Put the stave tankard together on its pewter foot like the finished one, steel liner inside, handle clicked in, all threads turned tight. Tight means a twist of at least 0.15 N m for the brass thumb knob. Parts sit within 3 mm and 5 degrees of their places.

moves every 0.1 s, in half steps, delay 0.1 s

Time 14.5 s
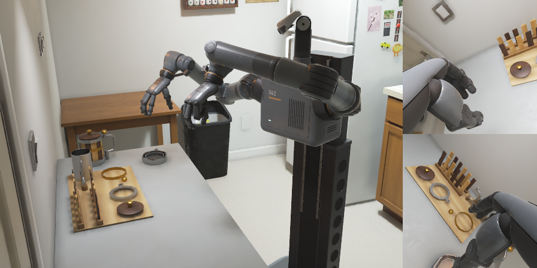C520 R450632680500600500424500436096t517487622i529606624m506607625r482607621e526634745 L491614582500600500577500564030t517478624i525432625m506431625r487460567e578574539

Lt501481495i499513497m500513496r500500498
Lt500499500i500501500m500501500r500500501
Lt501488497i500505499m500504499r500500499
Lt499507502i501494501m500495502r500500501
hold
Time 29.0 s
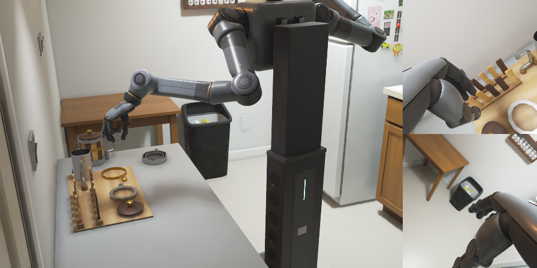C520 R631568800500600500451500587096t517487622i529606623m506607625r482607621e681570714 L421632599500600501594500534021t517472624i525435624m506435624r487460567e533590592

hold
hold
hold
hold
L498480500
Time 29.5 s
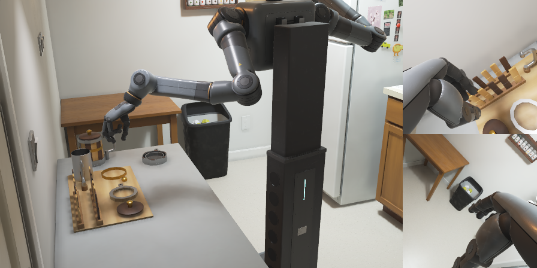C520 R631568800500600500451500587096t517487622i529606623m506607625r482607621e681570714 L421632599500600500594500534021t517472624i525435624m506435624r487460567e533590592

L494464503
L477480509e473520511
L455510513e455538525
L436546519500502500500
L424574523
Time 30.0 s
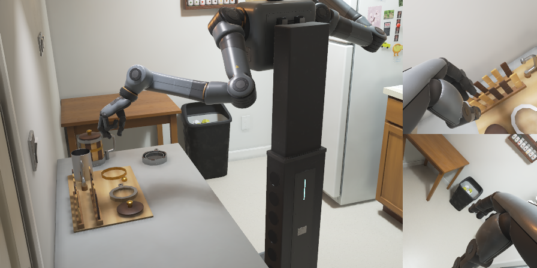C520 R631568800500600500451500587096t517487622i529606623m506607625r482607621e681570714 L414630601500600500594500534021t517472624i525435624m506435624r487460567e524595595

L422586523500502500500
L424584523500502502500
L438576519498502502500
L455568515
L475554509
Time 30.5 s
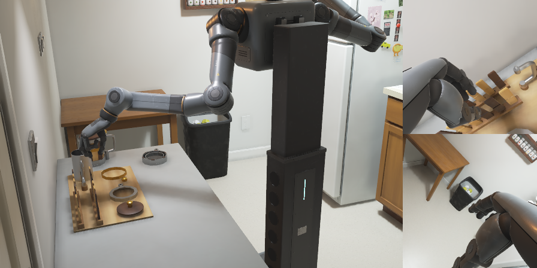C520 R631568800500600500451500587096t517487622i529606623m506607625r482607621e681570714 L394654607501600500595500532021t517472624i525435624m506435624r487460567e507602603

L488542503
L498522500
L502508500
hold
L500500500
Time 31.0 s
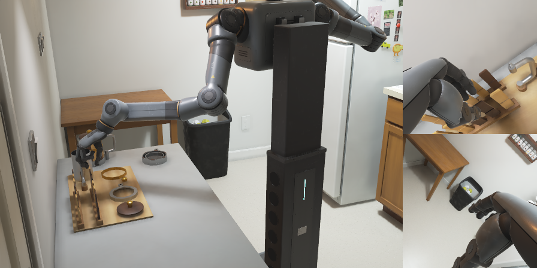C520 R631568800500600500451500587096t517487622i529606623m506607625r482607621e681570714 L393659608500600500595500532021t517472624i525435624m506435624r487460567e505603605

L500502500
L500516502
L500530502502502500500t500497500i500501500m500503500
L500532500i500499500m500501500
L500528500t501492499i500502500m500503499r500500499
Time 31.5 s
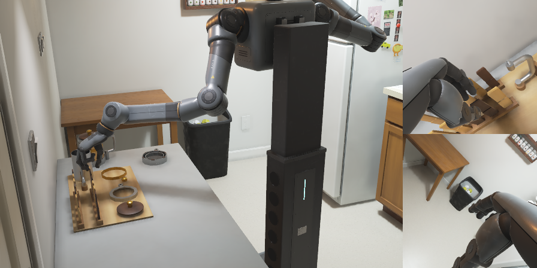C520 R631568800500600500451500587096t517487622i529606623m506607625r482607621e681570714 L392664608500600500595500531018t517470624i525435624m506436624r487460567e505604607

L500516500t500498500i500503500m500502500r500500501
Lt500496499i500502500m500502500r500500499
Lt500502500r500500501
Lt500499500r500500499
Lt501495499i500503500m500502499r500500499
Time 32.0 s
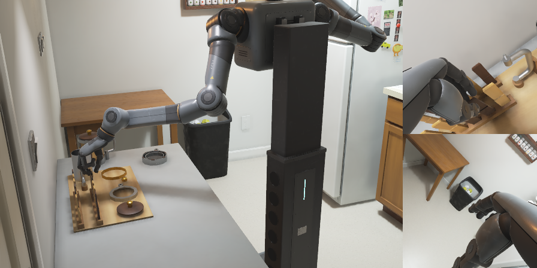C520 R631568800500600500451500587096t517487622i529606623m506607625r482607621e681570714 L392666608500600500595500531013t517467623i525437624m506439624r487460567e505604607

Lt500497500i500504500m500504500r500500501
Lt500497500r500500501
Lt499499501i500504500m500504501
Lt500498500i500504500m500504500
Lt500497500i500504500m500505500
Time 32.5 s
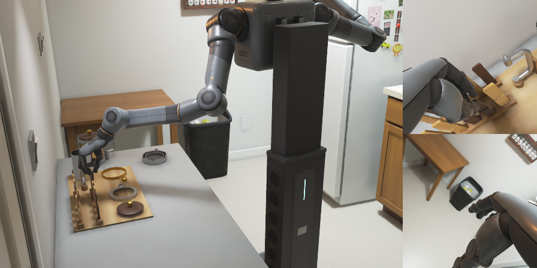C520 R631568800500600500451500587096t517487622i529606623m506607625r482607621e681570714 L392666608500600500595500531003t517463623i524442624m506443625r487460567e505604607

Lt500501500i500504500m500501500
Li500504500
Lt500499500i500502500m500502499
Lt501493498i500502499m500505498r500500499
Lt501487496i500505498m500507497r500500497
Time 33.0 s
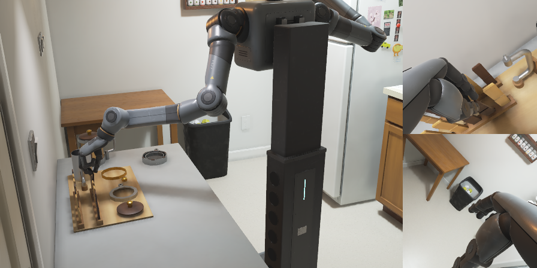C520 R631568800500600500451500587096t517487622i529606623m506607625r482607621e681570714 L392666608500600500595500531002t517463624i524445625m506445625r487460567e505604607

Lt502484494i499507496m500508496
Li499507497r500500497
Lt502486495r500500497
Lr500500497
Lr500500497
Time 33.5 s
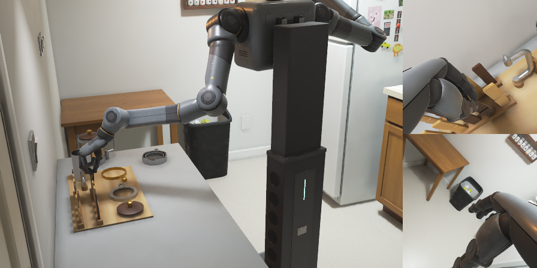C520 R631568800500600500451500587096t517487622i529606623m506607625r482607621e681570714 L392666608500600500595500531000t517461623i524446624m506446624r487460562e505604607

Lr500500497
hold
Lr500499497
hold
L500498500
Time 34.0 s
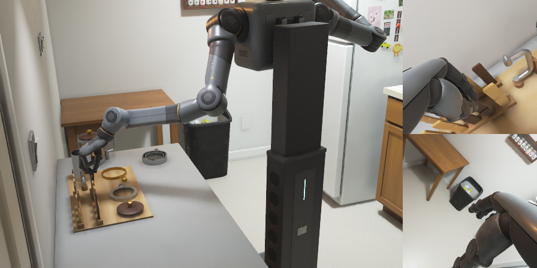C520 R631568800500600500451500587096t517487622i529606623m506607625r482607621e681570714 L392666608500600500595500531000t517461623i524446624m506446624r487459558e505604607

L500480500m500508496r500499499
L500454500
L502430498i500503499m500504498r500499499
L500410498i500504498m500504498e503478470
L500404500e496476468
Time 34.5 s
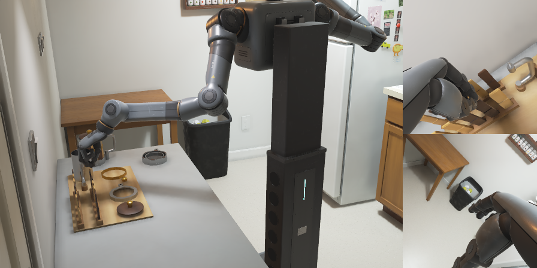C520 R631568800500600500451500587096t517487622i529606623m506607625r482607621e681570714 L393652608500600500595500531000t517456622i524447624m506450623r486458556e506601603

L500438500
hold
hold
L498500500t502492497i500505499m500503499r500499500
L500500500t501500500i500501500m500500501r500499498
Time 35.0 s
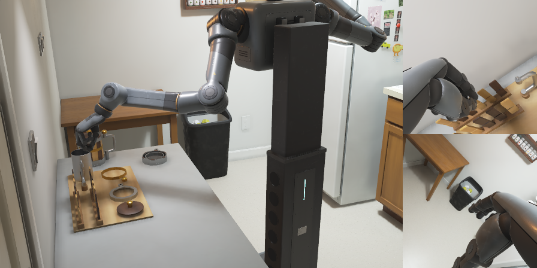C520 R631568800500600500451500587096t517487622i529606623m506607625r482607621e681570714 L393644608500600500595500531000t517456622i524447623m506450623r486458556e505600600

Lt500503501i500499501m500498501r500499500
L502490500t500504501i500498501m500497501r500501502
L500472500t500508501i501493501m500492501r500502506
L500466500t500512501i501490500m500488501r500501507
L500474500t500511501i501491500m500489501r500502508
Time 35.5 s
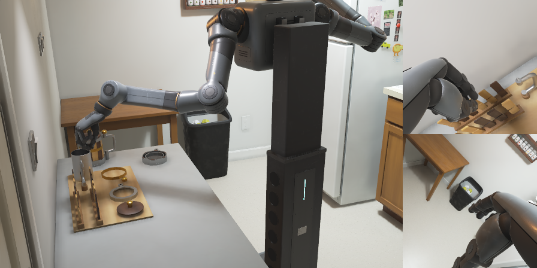C520 R631568800500600500451500587096t517487622i529606623m506607625r482607621e681570714 L393640608500600500595500531003t517462623i524442625m506444624r487458559e505599599

L498510498m500493500r500501506
L496562496502500498500r500501504
L498586498i500499500
L498580500502498500500
L500562498
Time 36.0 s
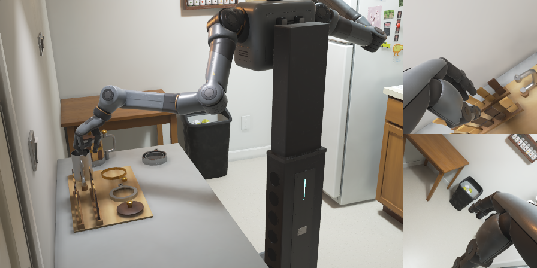C520 R631568800500600500451500587096t517487622i529606623m506607625r482607621e681570714 L392653607501600502595498532020t517472624i525435625m506435625r487460567e505602603

L500544500
L502526500
hold
hold
hold
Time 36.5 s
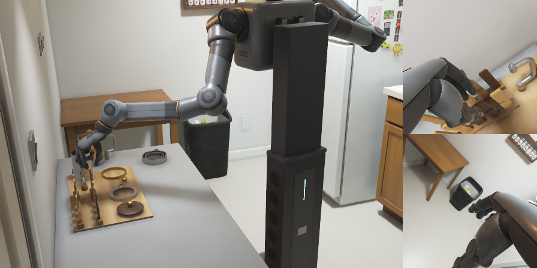C520 R631568800500600500451500587096t517487622i529606623m506607625r482607621e681570714 L392660607501600502595499532020t517472624i525435625m506435625r487460567e505603605

hold
L498516500
L500530500t500497500i500503500m500503500
L500532500i500502500m500501500
L500526500t501492498i500504499m500503499r500500498
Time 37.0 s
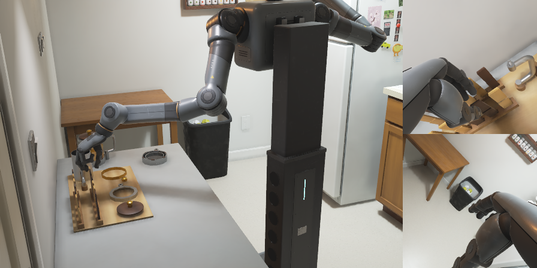C520 R631568800500600500451500587096t517487622i529606623m506607625r482607621e681570714 L392664607501600502595499532018t517470624i525436625m506436625r487460567e504604607

L500516500t500498500i500502500m500501500r500501500
Lt501494498i500504499m500503499r500500499
Lt500502501i500500501m500501501r500500501
Lt500498500i500501500m500501500
Lt499502501i500501500
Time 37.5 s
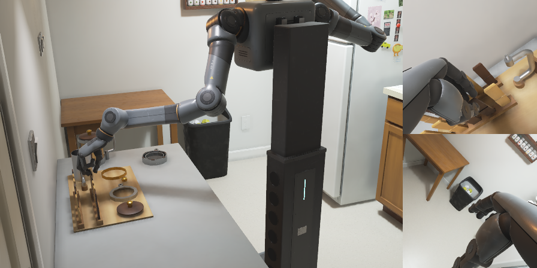C520 R631568800500600500451500587096t517487622i529606623m506607625r482607621e681570714 L392667608501600502595499532011t517466623i525439625m506438625r487460566e504604607

Lt500497501i499506500m500505500
Lt500497500
Lt500496500i500505500
Lt500495500i499506500m500505500
Lt499500500i500502500m500505500
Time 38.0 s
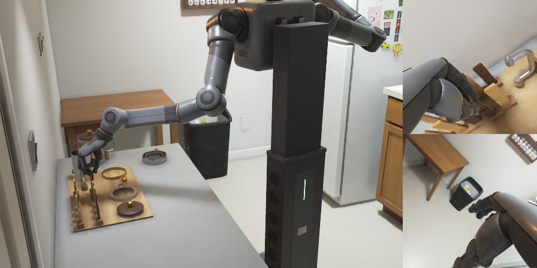C520 R631568800500600500451500587096t517487622i529606623m506607625r482607621e681570714 L392667607501600502595499532003t517463624i524444625m506443625r487460567e504604607

Lt500501500i500501499m500505500
Lt501493498i500505498m500502499r500500499
Lt502485495i499507497m500503497r500500497
Lt502481493i499509497m500504496
Lm500505497r500500497
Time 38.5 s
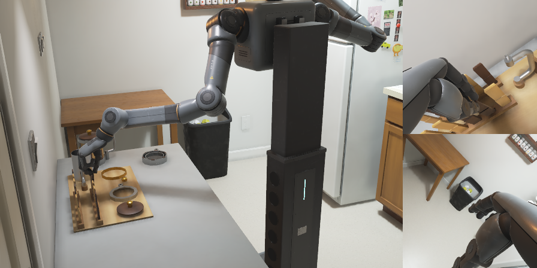C520 R631568800500600500451500587096t517487622i529606623m506607625r482607621e681570714 L392667607501600502595499532000t517462624i524446625m506446624r487460564e504604607

Li499509497m500506497r500500497
Li499510496r500500497
Lr500500497
hold
Lr500499497
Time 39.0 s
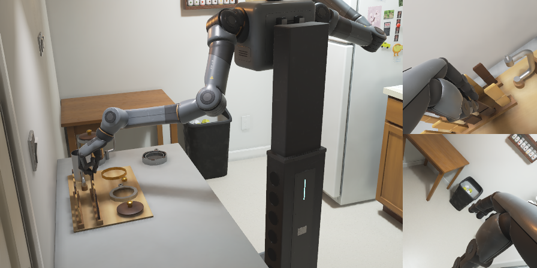C520 R631568800500600500451500587096t517487622i529606623m506607625r482607621e681570714 L392666607501600502595499532000t517462623i524446625m506446624r487460560e504604607

hold
hold
L500480500r500499498
L500456500
L500430500e503482473
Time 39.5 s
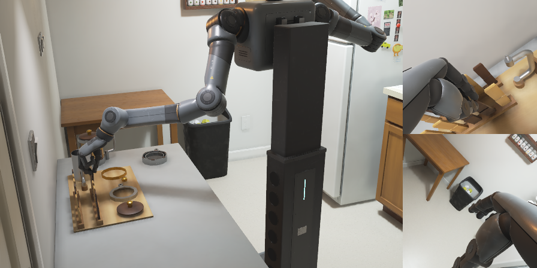C520 R631568800500600500451500587096t517487622i529606623m506607625r482607621e681570714 L392664608501600502595499532000t516462623i524446625m506446624r487458557e505604606

L502414502
L507408511500502500500
L517414524
L536442554500506500500
L556472582500508500500
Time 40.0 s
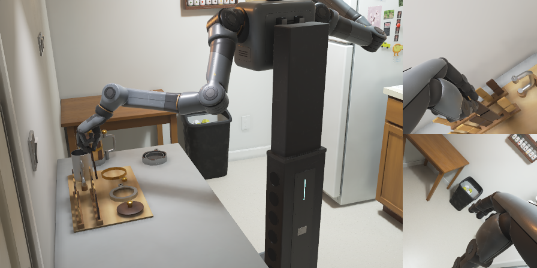C520 R631568800500600500451500587096t517487622i529606623m506607625r482607621e681570714 L396640614500600502595499530000t516461623i524446625m506446624r487458556e508600601

L567490595498508500500e546514511
L570496601498510502500e546512513
L572500603500514502500e544512515
L572502601500518500500e542510515
L569502599500522500500e535504510
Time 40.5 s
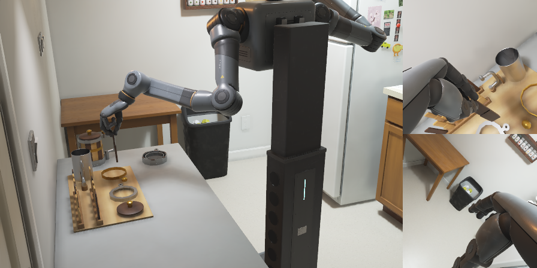C520 R631568800500600500451500587096t517487622i529606623m506607625r482607621e681570714 L416639641498600500598502519000t516461623i524446625m506446624r487458556e521604604

L568500601500526500500e526494495
L569502599500530500500e519492490
L569502597502534500500e517494492
L567500595502540500500e511494493
L565500593500544502500e501492490
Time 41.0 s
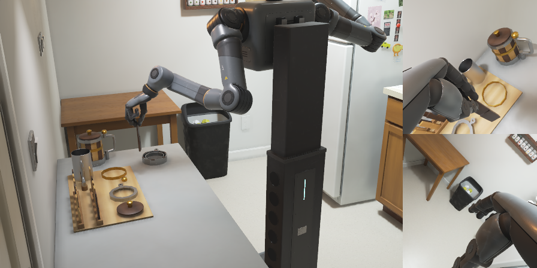C520 R631568800500600500451500587096t517487622i529606623m506607625r482607621e681570714 L433639665497600500600503493000t516461623i524446625m506446624r487458556e526602603

L563502592500546502500
L562508588502546500500
L555528580502544500500
L548548569502538500500t503485495r500499500
L534568549502526500500
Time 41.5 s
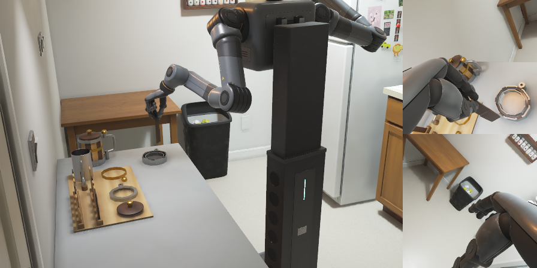C520 R631568800500600500451500587096t517487622i529606623m506607625r482607621e681570714 L450643689496600502588504453000t516461623i524446625m506446624r487458556e523602602

L519576528502514500500
L508566513500508500500
L502546504
L500524500
hold
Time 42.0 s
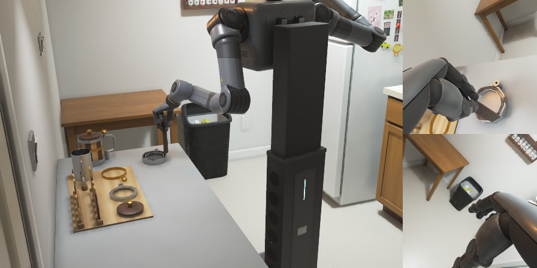C520 R631568800500600500451500587096t517487622i529606623m506607625r482607621e681570714 L454659694496600502583504444000t517461623i524446625m506446624r486457556e524603605

hold
hold
L498500500502500500500
L494502501502498502500
L490504501502498504500
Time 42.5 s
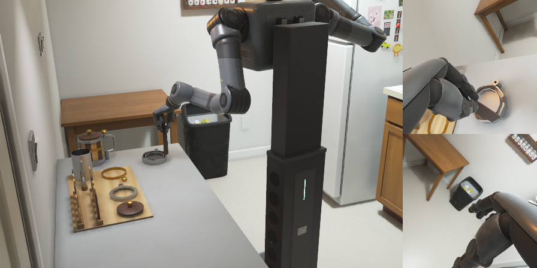C520 R631568800500600500451500587096t517487622i529606623m506607625r482607621e681570714 L453659695496600503583505444000t517461623i524446625m506446624r486457556e525604605

L490504503505500506500
L492506503
L492508503
L492508503
L496510502
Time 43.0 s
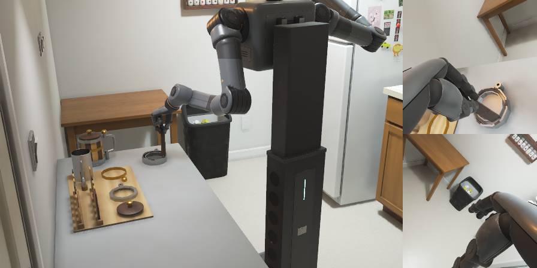C520 R631568800500600500451500587096t517487622i529606623m506607625r482607621e681570714 L451661695493600505583509445000t517461623i524446625m506446624r486457556e524604606

L500510500
L502508500
L502504498
L502504498
L500510500
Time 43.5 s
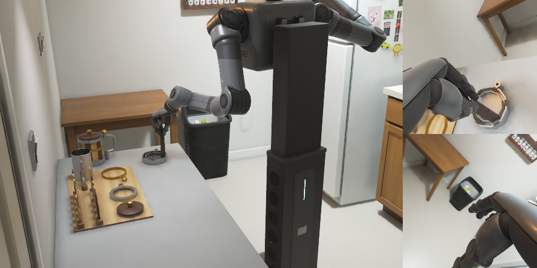C520 R631568800500600500451500587096t517487622i529606623m506607625r482607621e681570714 L451662696493600505583509445000t517461623i524446625m506446624r486457556e525605606

L500514500e496500500
L500500498
hold
hold
hold
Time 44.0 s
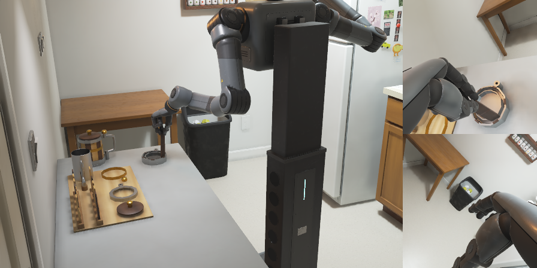C520 R631568800500600500451500587096t517487622i529606623m506607625r482607621e681570714 L451662696493600505583509444000t517461623i524446625m506446624r486457556e524604606

hold
hold
L502490500500498500500
L504482498
L509484495
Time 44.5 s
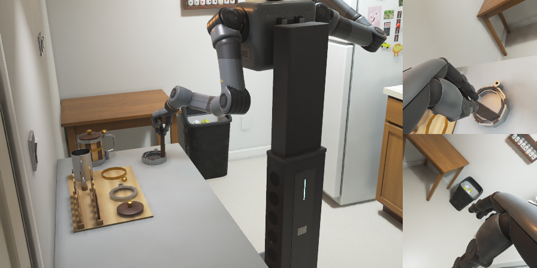C520 R631568800500600500451500587096t517487622i529606623m506607625r482607621e681570714 L451661695493600505583509445000t517461623i524446625m506446624r486457556e525604605

L515490492
L511494493
hold
hold
hold
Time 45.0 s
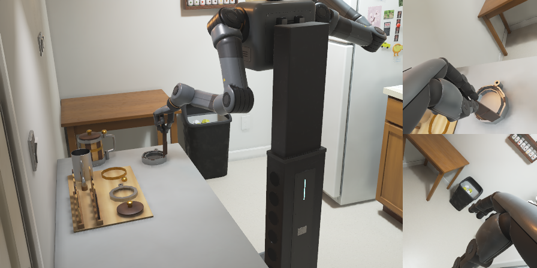C520 R631568800500600500451500587096t517487622i529606623m506607625r482607621e681570714 L453659694493600505583509445000t517461623i524446625m506446624r486457556e527603604

hold
hold
L498500500498498500500
L494500503498496500500
L491500505498494498500
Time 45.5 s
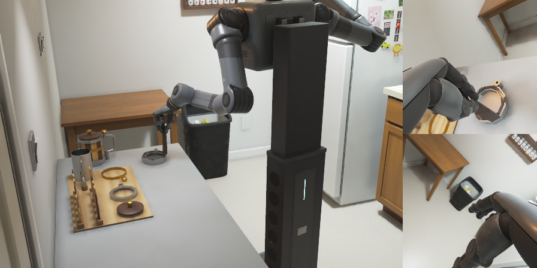C520 R631568800500600500451500587096t517487622i529606623m506607625r482607621e681570714 L453659694493600504584508446000t517461623i524446625m506446624r486457556e526603605

L491500505498494498500
L491502505498496500500
L490506503
L492508503
L496510502
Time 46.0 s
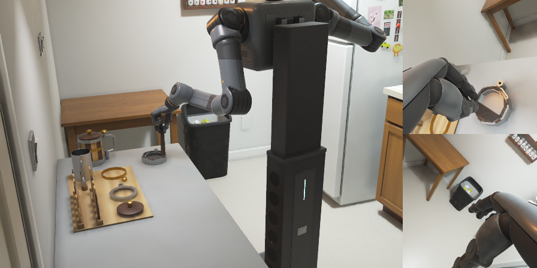C520 R631568800500600500451500587096t517487622i529606623m506607625r482607621e681570714 L450660695493600503586507449000t517461623i524446625m506446624r486457556e525605608

L500510500t503484494m500505498
L502508500
hold
L502504500
L500508500
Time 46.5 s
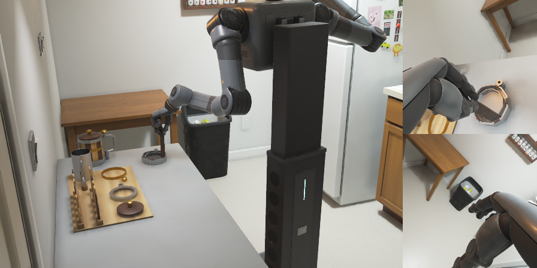C520 R631568800500600500451500587096t517487622i529606623m506607625r482607621e681570714 L450662695493600503586507449000t517461623i524446625m506446624r486457556e525606608

L500510500
L500510500
L500510500e491498495
L500512500
L498512498
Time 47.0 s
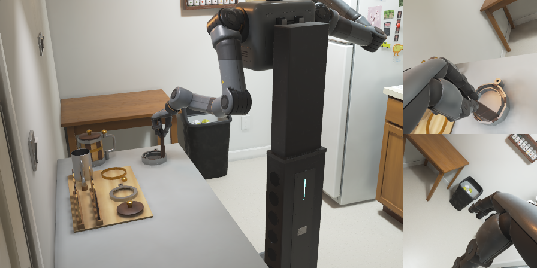C520 R631568800500600500451500587096t517487622i529606623m506607625r482607621e681570714 L450665695493600503586507449000t517461623i524446625m506446624r486457556e524606608

L498510500
L500506500
hold
hold
hold
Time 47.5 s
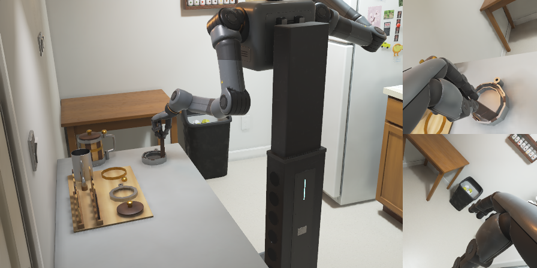C520 R631568800500600500451500587096t517487622i529606623m506607625r482607621e681570714 L450666696493600503586507449000t517461623i524446625m506446624r486457556e525606608

Lt503486495i499509497
Lt501494498i500504499m500502499
Lt500501500i500499500m500499500
Lt500501500
Lt500502500i500498500m500498500
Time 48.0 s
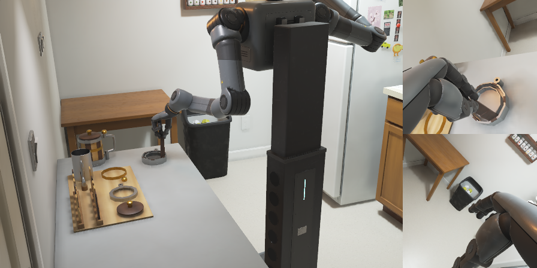C520 R631568800500600500451500587096t517487622i529606623m506607625r482607621e681570714 L450666696493600503586507449001t517463623i524445625m506445624r486457556e525606608

Lt500502500i500498500m500498500
Lt500504500i500496500m500496500
Lt500510500i501489499m500491500r500502504
Lt500508500i501491499r500503506
L500500500t500505500r500502507
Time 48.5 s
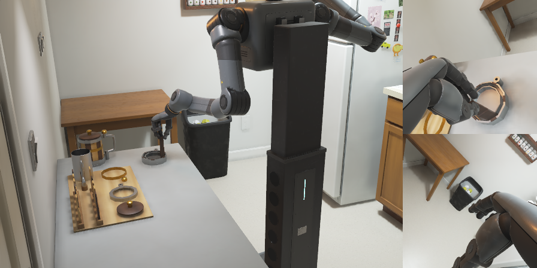C520 R631568800500600500451500587096t517487622i529606623m506607625r482607621e681570714 L450667695493600503586507449015t517469624i525438625m506438624r487458558e525606608

Li500498500r500501506
Lr500500504
Lr500500503
hold
hold
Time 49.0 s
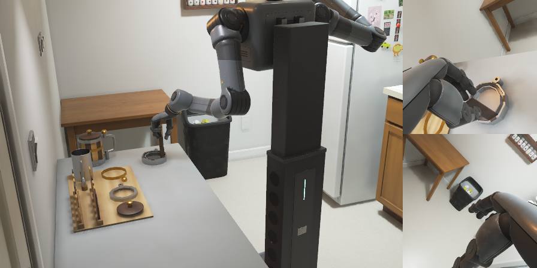C520 R631568800500600500451500587096t517487622i529606623m506607625r482607621e681570714 L450667695493600503586507449021t517472623i525434624m506435624r487460566e525606609

hold
hold
L500484500
L498462498
L474454487500490500500
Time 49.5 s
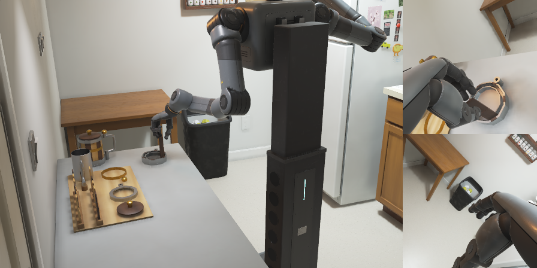C520 R631568800500600500451500587096t517487622i529606623m506607625r482607621e681570714 L450663695493600503586507449021t517472623i525434624m506435624r487460567e524605608

L442460470500478498500
L415472457500468498500
L398486449498462498500e462516524
L393496446498458498500e455518529
L393498442500458498500
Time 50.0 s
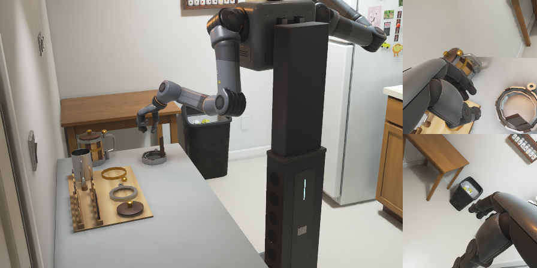C520 R631568800500600500451500587096t517487622i529606623m506607625r482607621e681570714 L430656685495600500596505473021t517472623i525434624m506435624r487460567e516609613

L398498433500460498500
L405496422500462498500
L415496409500466498500
L424496398500470498500e467492492
L437498388498474500500e474486481
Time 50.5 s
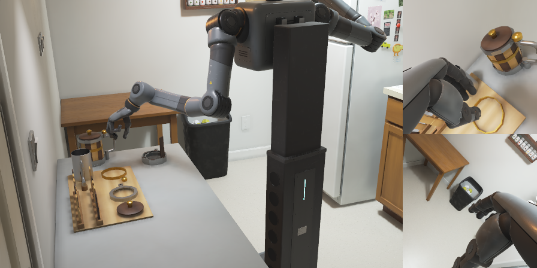C520 R631568800500600500451500587096t517487622i529606623m506607625r482607621e681570714 L404656664498600500600502508021t517472623i525434624m506435624r487460567e505610617

L451496383498478500500e483484476
L460496378500480498500e489482471
L466498377502484498500
L473502388500488498500
L477508402500488500500
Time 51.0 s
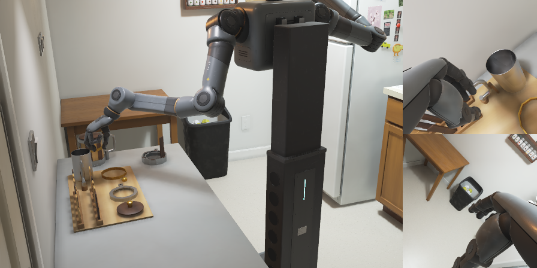C520 R631568800500600500451500587096t517487622i529606623m506607625r482607621e681570714 L391655628500600500596500528021t517472623i525434624m506435624r487460567e502605609

L482520430500490500500
L489526457
L496520480
hold
hold
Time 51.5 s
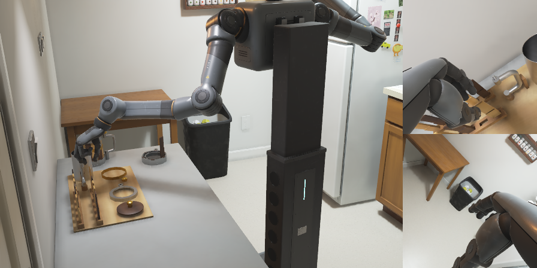C520 R631568800500600500451500587096t517487622i529606623m506607625r482607621e681570714 L388660617500600500595500532021t517472623i525434624m506435624r487460567e500604608

L500500502
hold
L498512500500498500500
L498526500t500499500m500501500
L500532502m500500501
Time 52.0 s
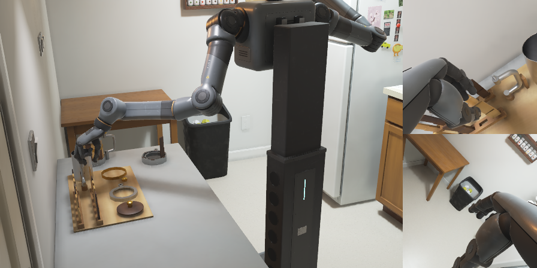C520 R631568800500600500451500587096t517487622i529606623m506607625r482607621e681570714 L388662617500600500594500533021t517472623i525434624m506435624r487460567e500604609

L500530500t501495499i500502500m500502500r500500499
L500518500t500497500i500503500m500503500r500500501
Li500501500m500502499r500500499
Lt500502501m500501500r500500501
Lt500497500i500504500m500505500
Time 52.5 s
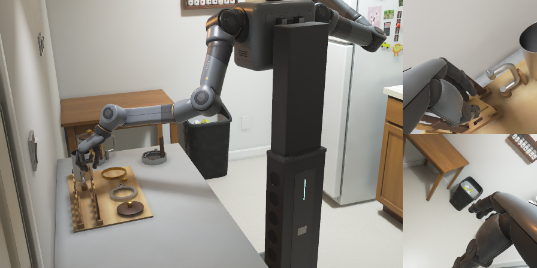C520 R631568800500600500451500587096t517487622i529606623m506607625r482607621e681570714 L388667618500600500594500533016t517469623i525436624m506437624r487460566e500605611

Lt500496500m500504500
Lt500495500i500505500m500505500
Lt500496500i500505500m500505500
Lt500496500i500505500m500505500
Lt500495500i500505500m500505500
